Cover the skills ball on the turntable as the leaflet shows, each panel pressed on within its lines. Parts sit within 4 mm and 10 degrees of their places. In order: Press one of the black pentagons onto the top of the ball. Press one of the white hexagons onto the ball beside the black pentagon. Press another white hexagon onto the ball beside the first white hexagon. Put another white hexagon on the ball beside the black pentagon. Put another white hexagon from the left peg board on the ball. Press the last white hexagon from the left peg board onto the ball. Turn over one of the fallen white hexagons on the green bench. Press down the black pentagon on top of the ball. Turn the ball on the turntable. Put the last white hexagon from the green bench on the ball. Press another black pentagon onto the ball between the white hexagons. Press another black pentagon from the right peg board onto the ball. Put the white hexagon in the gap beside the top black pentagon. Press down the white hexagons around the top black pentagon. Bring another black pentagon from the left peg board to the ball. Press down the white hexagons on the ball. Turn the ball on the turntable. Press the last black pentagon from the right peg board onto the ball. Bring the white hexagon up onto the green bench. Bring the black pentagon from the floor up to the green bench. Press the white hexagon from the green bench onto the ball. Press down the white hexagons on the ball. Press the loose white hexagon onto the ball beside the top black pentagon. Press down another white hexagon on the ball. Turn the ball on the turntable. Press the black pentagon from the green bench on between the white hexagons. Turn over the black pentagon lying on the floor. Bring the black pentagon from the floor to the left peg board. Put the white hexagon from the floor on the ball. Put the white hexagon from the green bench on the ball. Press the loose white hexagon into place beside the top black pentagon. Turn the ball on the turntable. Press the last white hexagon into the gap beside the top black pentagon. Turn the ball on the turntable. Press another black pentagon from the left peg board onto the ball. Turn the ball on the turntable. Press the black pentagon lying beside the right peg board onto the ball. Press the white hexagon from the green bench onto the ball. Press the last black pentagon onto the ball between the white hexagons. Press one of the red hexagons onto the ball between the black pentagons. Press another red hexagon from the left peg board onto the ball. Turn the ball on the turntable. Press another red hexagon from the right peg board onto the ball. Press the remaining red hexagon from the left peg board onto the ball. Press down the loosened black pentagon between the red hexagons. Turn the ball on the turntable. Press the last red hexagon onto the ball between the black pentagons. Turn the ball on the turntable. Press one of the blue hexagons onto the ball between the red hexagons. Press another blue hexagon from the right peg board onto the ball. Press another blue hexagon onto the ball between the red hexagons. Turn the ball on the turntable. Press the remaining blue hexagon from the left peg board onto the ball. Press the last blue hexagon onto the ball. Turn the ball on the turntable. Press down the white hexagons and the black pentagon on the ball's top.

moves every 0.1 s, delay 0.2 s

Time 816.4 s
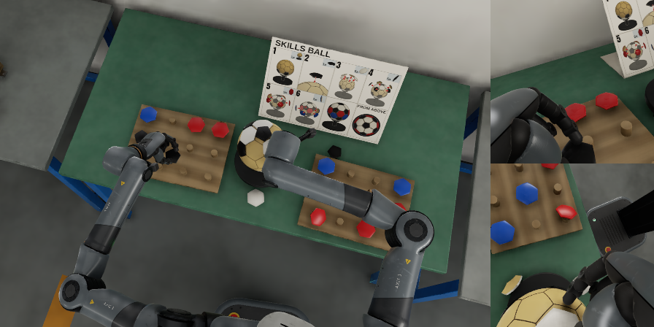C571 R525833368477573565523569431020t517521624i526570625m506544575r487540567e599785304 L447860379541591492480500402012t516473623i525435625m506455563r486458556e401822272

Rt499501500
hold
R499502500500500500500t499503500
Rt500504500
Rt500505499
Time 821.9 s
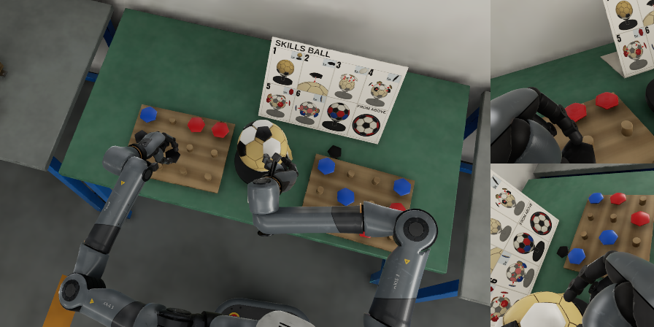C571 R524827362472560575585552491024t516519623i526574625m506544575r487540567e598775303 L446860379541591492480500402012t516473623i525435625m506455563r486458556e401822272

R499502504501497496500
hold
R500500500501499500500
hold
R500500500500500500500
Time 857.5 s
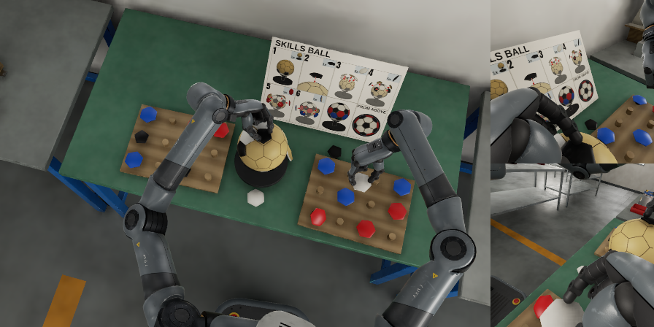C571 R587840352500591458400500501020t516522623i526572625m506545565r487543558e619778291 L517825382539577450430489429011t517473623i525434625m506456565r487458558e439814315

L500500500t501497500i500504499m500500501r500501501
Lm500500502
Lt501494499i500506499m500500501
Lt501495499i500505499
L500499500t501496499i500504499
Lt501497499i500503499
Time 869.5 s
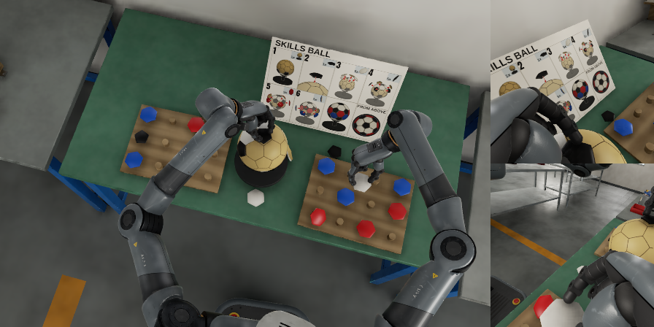C571 R587840352500591458400500501020t516522623i526572625m506545565r487543558e619778291 L517824382529588462437487423011t517473623i525435625m506456565r487458558e436812314

L499497499
L499493499
L500491500i500504499
L500491500
L500493500t501496500m500500501r500501501
L500495500
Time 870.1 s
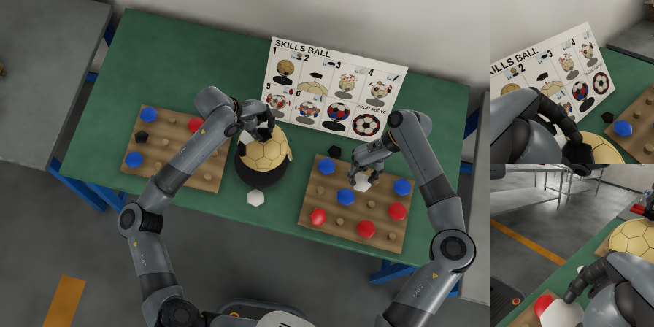C571 R587840352500591458400500501020t516522623i526572625m506545565r487543558e619778291 L517821382529588462437487423011t517473623i525435625m506456565r486457558e436811315

L500500500
L500503500t500497499
L500506499i500503499m500500501
L500506499t500498499i500502499r500500501
L500504500m500500502r500500502
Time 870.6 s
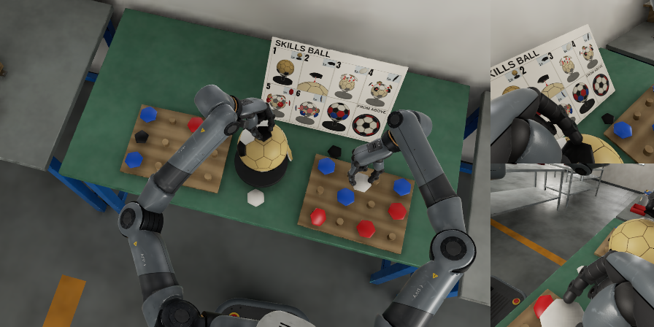C571 R587840352500591458400500501020t516522623i526572625m506545565r487543558e619778291 L517820382529588462437487423011t517473624i525435625m506456566r487458558e437811315

Li500503499
Lt501495499i500505499
Lt501494499i500506499m500500498r500500498
Lm500500497
L501504499500502499500r500499497
L501509499500503499500t501495499i500505498m500499498
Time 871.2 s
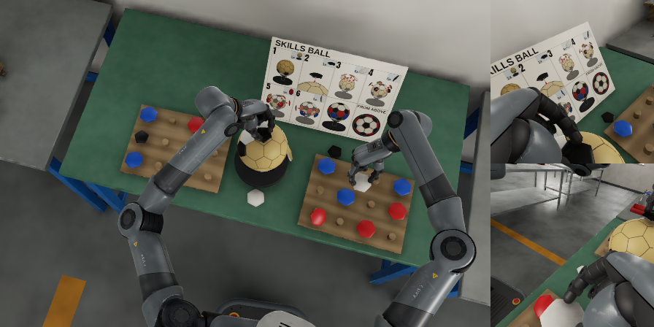C571 R587840352500591458400500501020t516522623i526572625m506545565r487543558e619778291 L517822382529588462437487423011t517473623i525435625m506456567r487458560e436812315

L501509500t501496499i500504499
L500506500i500503499m500500501r500500501
L500504500
L500502500
L500501500m500500501
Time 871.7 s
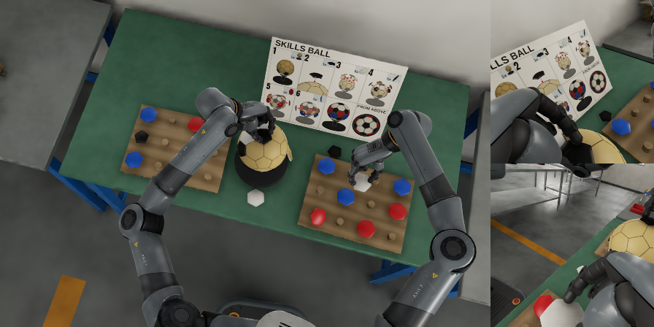C571 R587840353500591458400500501020t516522623i526572625m506545565r487543558e619778291 L518825381529587461435488425011t516473623i525435625m506455564r486457557e437813314

L500501500
hold
Lt501495499i500505499
Lt501493499i500507498m500500499r500500499
Lt501492499i499508498m500500498
Lt501491498
Lt501494498i500506498m500500501r500501501
Lt500499500i500501500m500500506r500502506
Lt500503500i500497500r500502508
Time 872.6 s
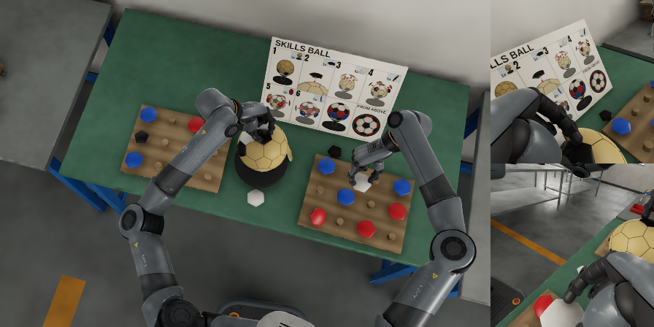C571 R587840352500591458400500501020t516522623i526572625m506545565r487543558e619778291 L518826382529587461435488425011t517472623i525435625m506455564r486458557e437813314

Li500496500m500500506r500502507
Lt500504500m500500505r500500504
Li500496501m500501504
Lt500503501
hold
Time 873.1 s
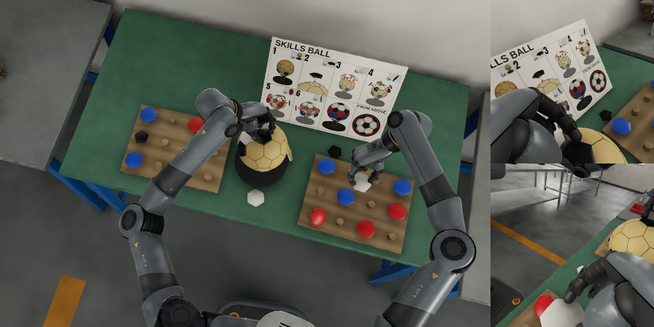C571 R587840352500591458400500501020t516522623i526572625m506545565r487543558e619778291 L518826382529587461435488425014t517475623i525432624m506456573r487460566e437813314

hold
Li500501500
hold
L500498499
L500496499
L500495500i500501500
L500494500t500496500i500505500
L499496500t500494500i499507500
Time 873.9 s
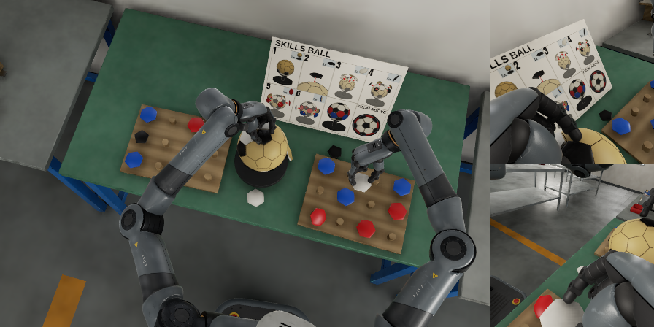C571 R587840352500591458400500501020t516522623i526572625m506545565r487543558e619778291 L518825381529587461435488425017t517477624i526430625m506457574r487460566e437813314

L498498500t500494499
Lt500497499i500504499
Lt500498499i500503499r500500499
Lt500501500r500500501
Lt500501500r500500499
Lm500500499
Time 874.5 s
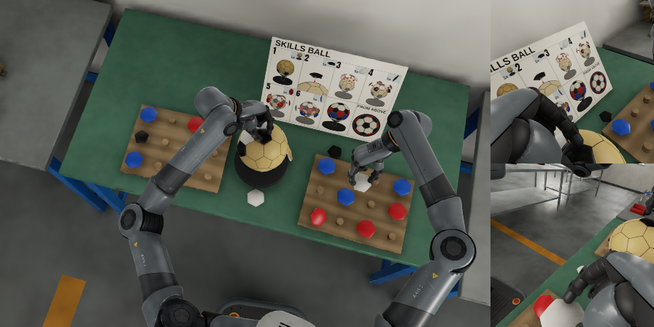C571 R587840352500591458400500501020t516522623i526572625m506545565r487543558e619778291 L517823381529587461435488425007t517472623i525439625m506457574r487460566e437812315

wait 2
L500502499m500500499
L500503499
L500504500
L500503500
L500503500
L500504500
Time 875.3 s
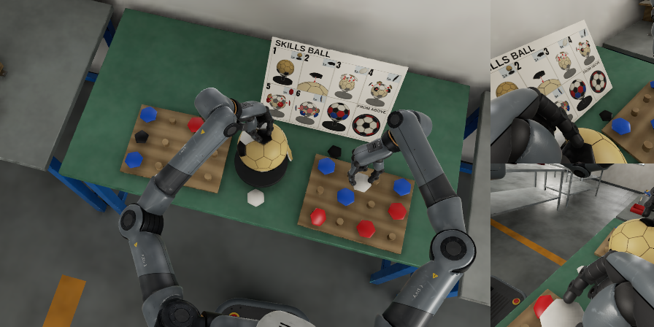C571 R587840352500591458400500501020t516522623i526572625m506545565r487543558e619778291 L517825381529587461435488425007t517472623i525440624m506456573r487460565e436813314

L500505500
L499506500
L499507499
L499508499
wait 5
L499506499t500496500i500502500m500500499r500500499
L499503499t500496499m500500497r500500497
L499501499t500496499i500503499
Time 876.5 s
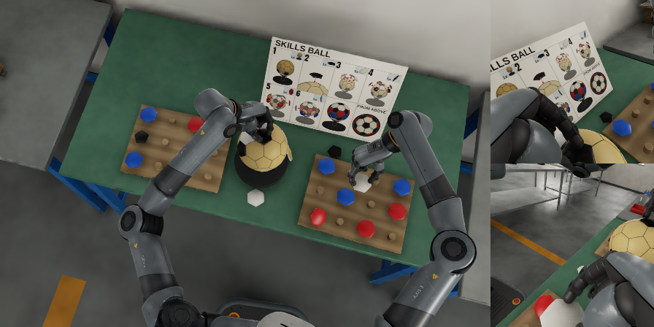C571 R587840352500591458400500501020t516522623i526572625m506545565r487543558e619778291 L517825382530587462435489425007t517472623i525440624m506456573r487460565e436814314

L500500500t500497499m500500497r500500497
L499498499m500500497r500500497
L500497499
L501497500t500501501i500497501m500500501r500500501
L502498500t500506501i501492501m500500504r500500504
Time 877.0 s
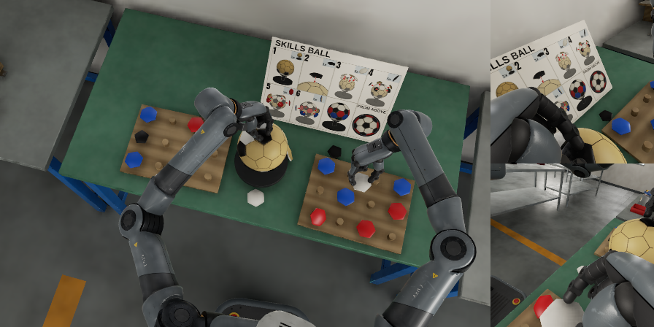C571 R587840352500591458400500501020t516522623i526572625m506545565r487543558e619778291 L517824381529587461435488425001t517468622i524443623m506456568r487460561e437813314

Lt500508501i501489501m500500506r500500506
Li501491501m500500505
L500500500
Lt500502500
L500501500
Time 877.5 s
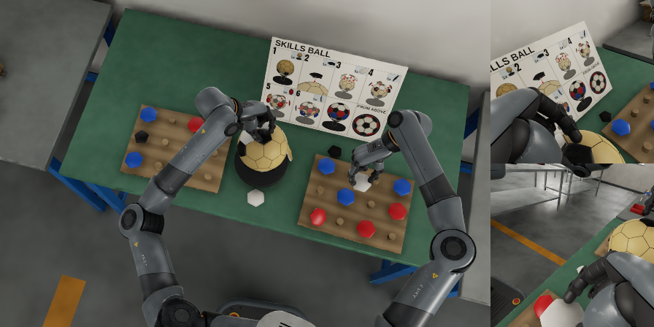C571 R587840352500591458400500501020t516522623i526572625m506545565r487543558e619778291 L517824381529587461435488425014t517475623i525432625m506457574r487460566e437813315

hold
L500501500
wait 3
L500502499
L499504499
L499504500
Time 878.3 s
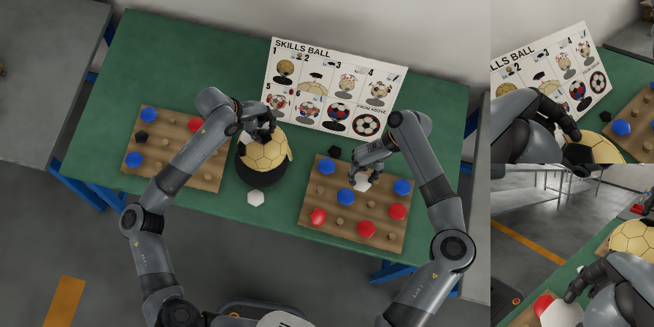C571 R587840352500591458400500501020t516522623i526572625m506545565r487543558e619778291 L518824382529587461435488425015t517476623i525431625m506457575r487460566e437813315

L500502500
hold
Lt500497500i500503500
hold
Lt500496499i500504499m500500498r500500498
Lt500496499i500504499m500500497r500500497
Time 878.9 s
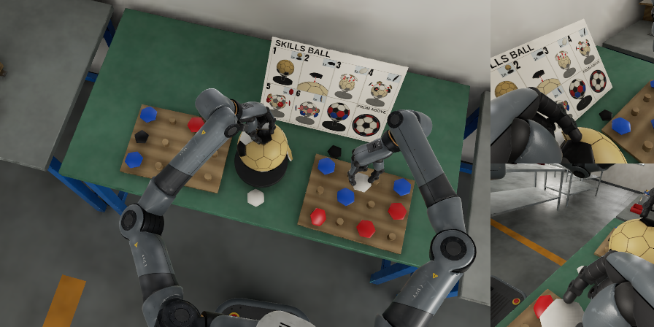C571 R587840352500591458400500501020t516522623i526572625m506545565r487543558e619778291 L517826381529587461435488425014t517475623i525432625m506457575r487460566e437814314

hold
Lm500500497r500500497
Lm500500497
Lr500499498
hold
hold
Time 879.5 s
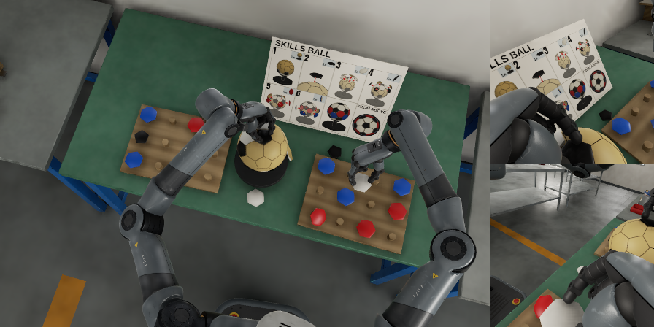C571 R587840352500591458400500501020t516522623i526572625m506545565r487543558e619778291 L517826381529587461435488425010t517473623i525434624m506456569r487459562e437814314

hold
L499499500
hold
Lt500498500
hold
hold
L500499500
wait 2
L500499499
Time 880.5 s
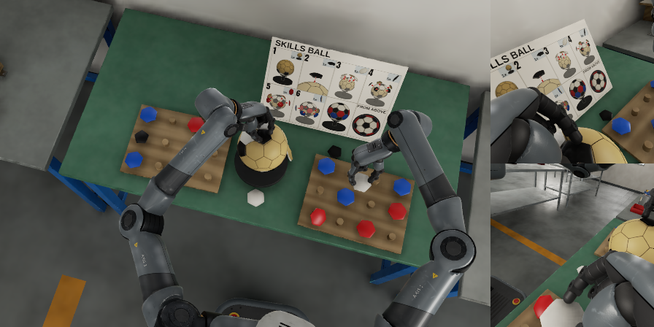C571 R587840352500591458400500501020t516522623i526572625m506545565r487543558e619778291 L517825381529587461435488425010t517472623i525434625m506456569r487459561e437813314

hold
L500499500
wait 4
L500499500
hold
hold
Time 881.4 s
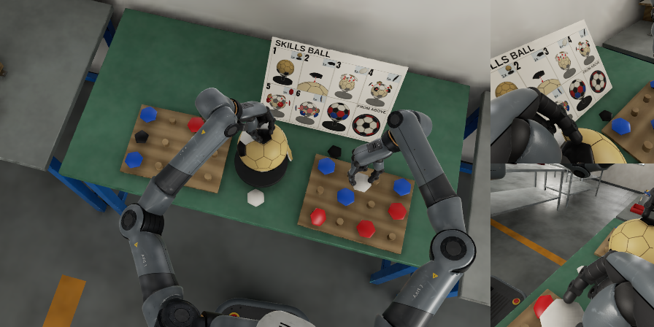C571 R587840352500591458400500501020t516522623i526572625m506545565r487543558e619778291 L517825381529587461435488425010t517472623i525434625m506456569r487459561e437813314

hold
hold
L500499499
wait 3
L500498500t501496499i500504499m500500499r500500499
L500496500i500505499m500499498
L500495500r500500498
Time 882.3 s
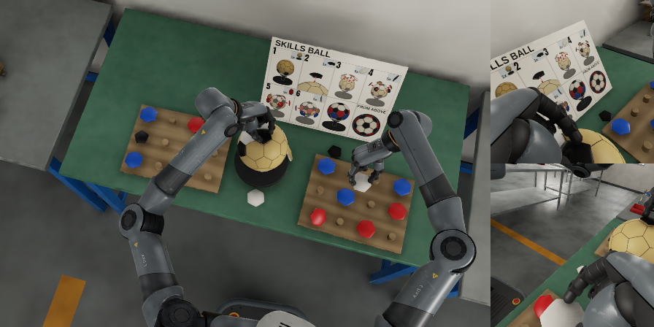C571 R587840352500591458400500501020t516522623i526572625m506545565r487543558e619778291 L517825381529587461435488425010t517472623i525434625m506456569r487459561e437813314

L499495500t501495499m500499498r500499498
Lm500500498
hold
Lt501496499i500504499
hold
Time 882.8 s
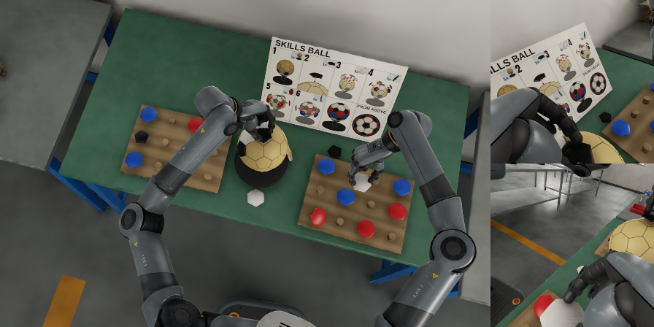C571 R587840352500591458400500501020t516522623i526572625m506545565r487543558e619778291 L517822381529587461435488425011t517472623i525435625m506455566r487458559e437812315

Lt500497499i500503499m500500501
L501502499501501500500
L501504499502502501500r500501501
L501505499501502501500t501496500i500504499
L500504499t501495500i500505499r500501500
L500504499t501494499m500500499r500499499
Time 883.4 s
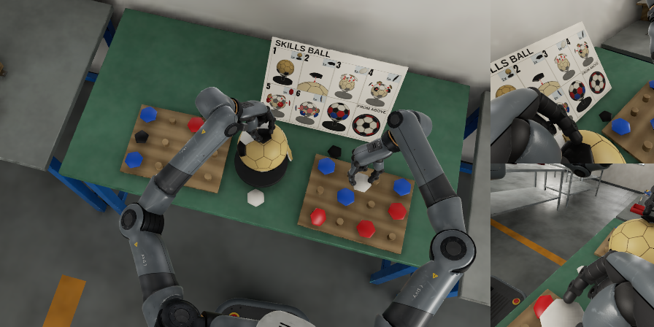C571 R587840352500591458400500501020t516522623i526572625m506545565r487543558e619778291 L517824381528588462434489426011t516472623i525435624m506456567r487458559e437813315

L500502500t501495499r500499498
L500501500t501496499i500503499r500499499
Lt501498499
Li500502499m500500502r500501502
L500500500
Li500503499r500501502
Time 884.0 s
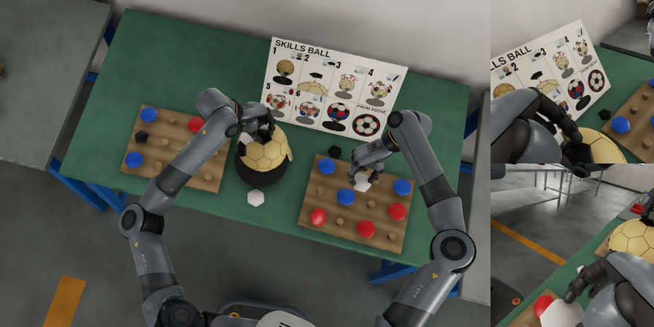C571 R587840352500591458400500501020t516522623i526572625m506545565r487543558e619778291 L517825381527588462434488426010t516472623i525435625m506456566r487458558e437813314

Lt501495499i500505499
Lt501493499i500506499m500500498r500499499
Lm500500497r500499498
Lr500499497
Lt501495499
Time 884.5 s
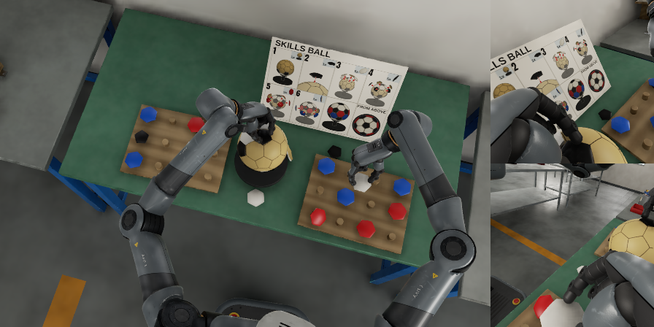C571 R587840352500591458400500501020t516522623i526572625m506545565r487543558e619778291 L517825381527588462434489426010t517472623i525435625m506456567r487458560e437813314

Lt501496499i500504499r500500499
Lt501497499i500503499m500500501r500500501
Lt501498499m500500502r500501502
Li500502499m500500503r500501503
L500501500
Lt501496499i500504499
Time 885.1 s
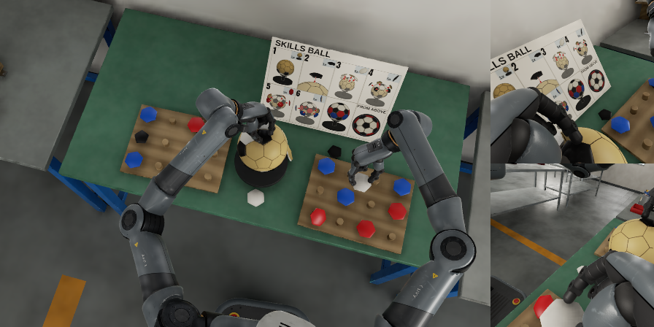C571 R587840352500591458400500501020t516522623i526572625m506545565r487543558e619778291 L517825381527588462434489426010t517472623i525435625m506456566r487458558e437813314

Lt501494499i500506499m500500499r500500499
Lt500493499i499507498m500500498r500499498
Lm500500497
Lt501494499i500506498r500499498
L500500499501500501500t501496499i500504499
L501500498505500504500t501498499i500503499
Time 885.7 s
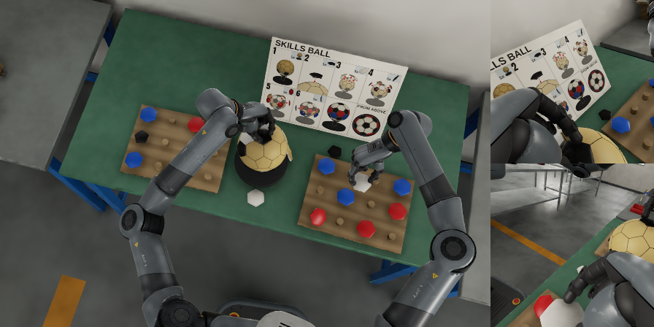C571 R587840352500591458400500501020t516522623i526572625m506545565r487543558e619778291 L518826381528588462434489426010t517472623i525435624m506456566r487458559e437813314

L502499497510500507500t500498500i500502500m500500502r500501502
L502499497512500508500m500500503
L502498497512500508500r500501503e492494498
L501499498508500505500m500500502
L500500499t501499500i500501500m500500502
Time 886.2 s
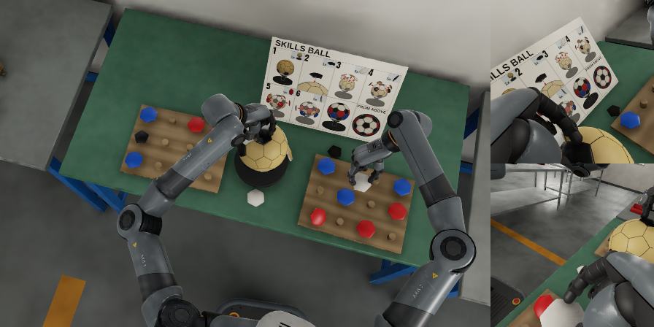C571 R587840352500591458400500501020t516522623i526572625m506545565r487543558e619778291 L518825381520594473435492425010t517472623i525435625m506456566r487458559e435813314

Lr500500502
Lt501500500m500500502
Li500500499m500500502r500501502
Lt500501500r500501502
Lm500500502
Li500500501m500500503r500500502
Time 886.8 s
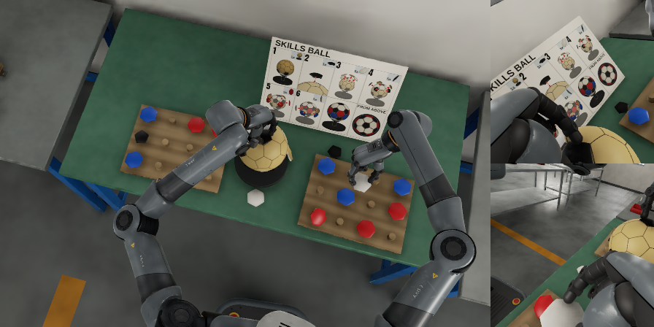C571 R587840352500591458400500501020t516522623i526572625m506545565r487543558e619778291 L518825380515597480435495424010t517472623i525434625m506456570r487459563e434811313

Lt500502500m500500504r500500503
Li500499500
Li500499500
hold
Lt500501500
L499500499500499500500
L499501499500497500500
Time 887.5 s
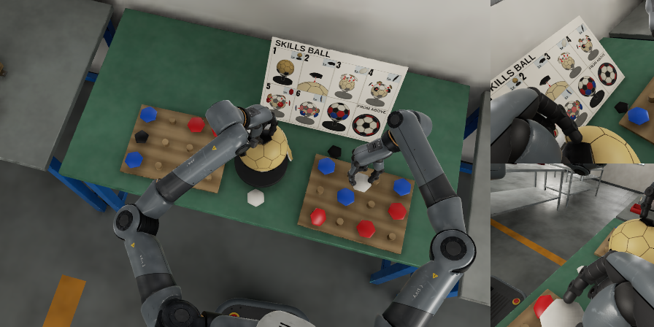C571 R587840352500591458400500501020t516522623i526572625m506545565r487543558e619778291 L518825380515597480435495424012t517474623i525433625m506456575r487460566e434811313

L500501500500495500500
L500500500500494500500
L499500500500495500500
hold
hold
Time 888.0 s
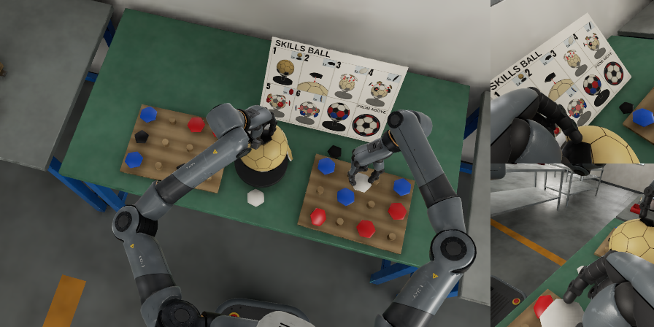C571 R587840352500591458400500501020t516522623i526572625m506545565r487543558e619778291 L518825380517597481441495420013t517474623i525433625m506456575r487460566e433812313

L500501501500504501500
L500501501500507501500
L501501500500506500500
L500503500500504500500
L500504500
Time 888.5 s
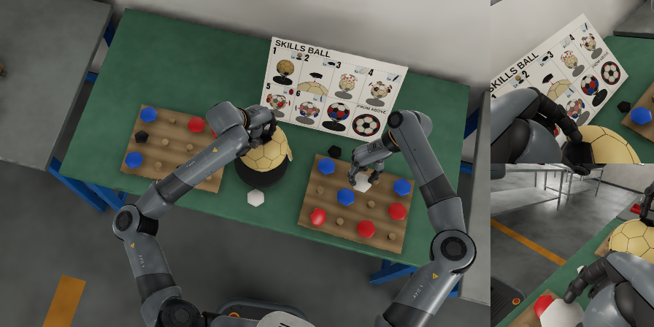C571 R587840352500591458400500501020t516522623i526572625m506545565r487543558e619778291 L518825380515597480437494423013t517474623i525433625m506456575r487460566e433812313

L500505500t500499500
L500506500
Lt499499500
L500507500
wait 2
L500504500
L500502500
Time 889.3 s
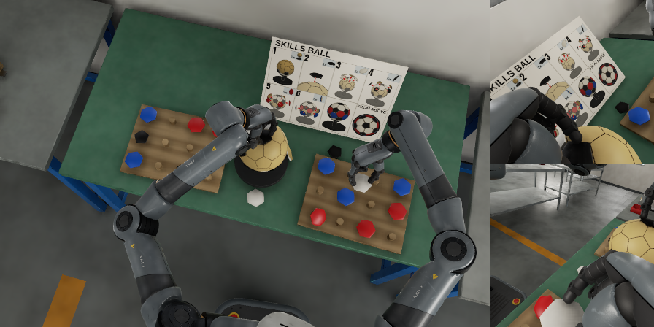C571 R587840352500591458400500501020t516522623i526572625m506545565r487543558e619778291 L518826381515597481435495424013t517475623i525434625m506456575r487460566e434812313

L500501500
L500500499
L500499499
L500499500t499499500
L500499500
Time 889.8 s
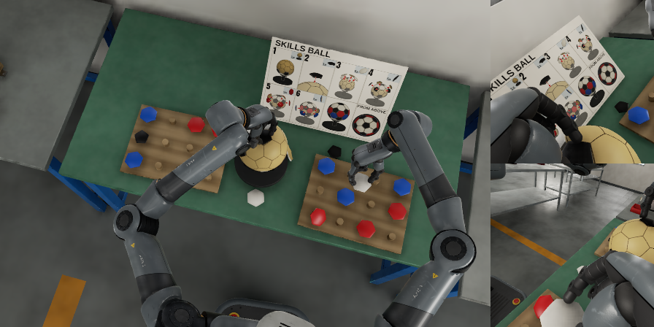C571 R587840352500591458400500501020t516522623i526572625m506545565r487543558e619778291 L518825380515597480435495424013t517474623i525433625m506456575r487460566e434812313

Lt501500500
hold
hold
L501500500498500502500
L501500500497500504500
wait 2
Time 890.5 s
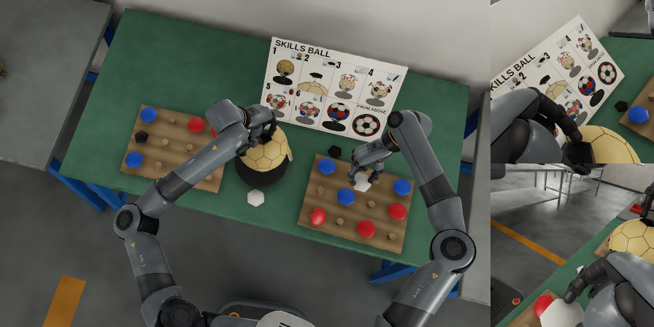C571 R587840352500591458400500501020t516522623i526572625m506545565r487543558e619778291 L518825380514597479435493425013t517474623i525433625m506456575r487460566e434811314

L499500500
hold
hold
hold
L499500499500500499500
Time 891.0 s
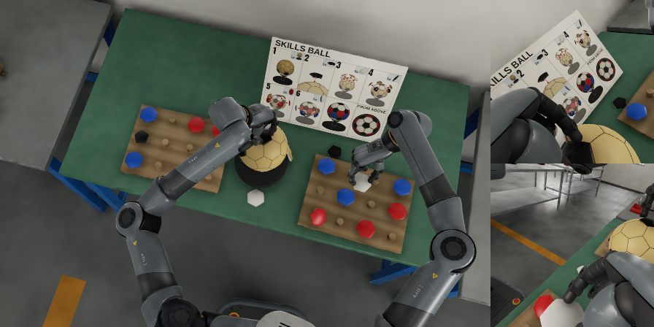C571 R587840352500591458400500501020t516522623i526572625m506545565r487543558e619778291 L518825380511597478435490425013t517474623i525433625m506456575r487460566e435810315

hold
hold
L500500500i500501500
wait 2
L499500500501500500500
L499500499501500499500
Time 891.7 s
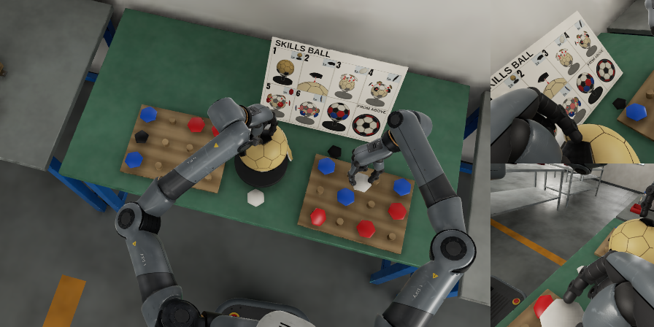C571 R587840352500591458400500501020t516522623i526572625m506545565r487543558e619778291 L518825380512597478435491425012t517474623i525433625m506456575r487460566e435810314

hold
Li500501499
Li500502499
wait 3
L499499499501500499500
hold
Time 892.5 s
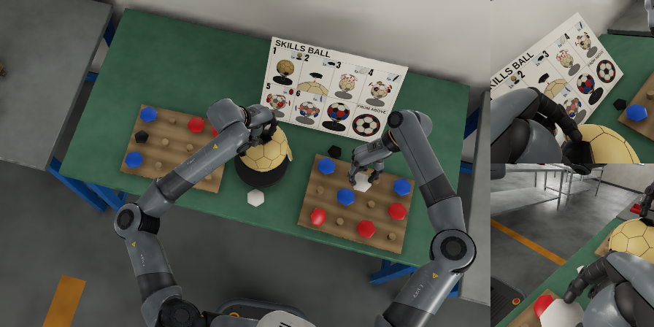C571 R587840352500591458400500501020t516522623i526572625m506545565r487543558e619778291 L518825380513597478435492425013t517474623i525433625m506456575r487460566e434811314

hold
Li500500501
hold
Li500499500
L499500499
L499500499501500499500
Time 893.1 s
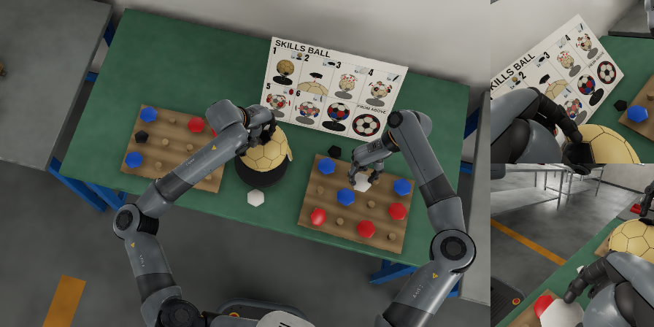C571 R587840352500591458400500501020t516522623i526572625m506545565r487543558e619778291 L517825380514597479435493424012t517474623i525434625m506456575r487460566e434811314

hold
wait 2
L499500500
L499500499
L499500499500500499500
hold
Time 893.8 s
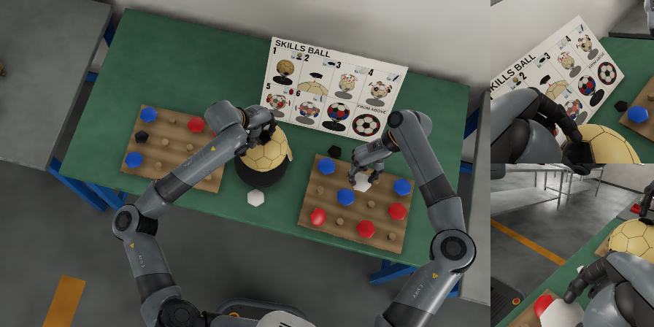C571 R587840352500591458400500501020t516522623i526572625m506545565r487543558e619778291 L517825380515597480435494424012t517474623i525433625m506456575r487460566e433811313

hold
hold
L500500500501500500500
L499500499
hold
hold
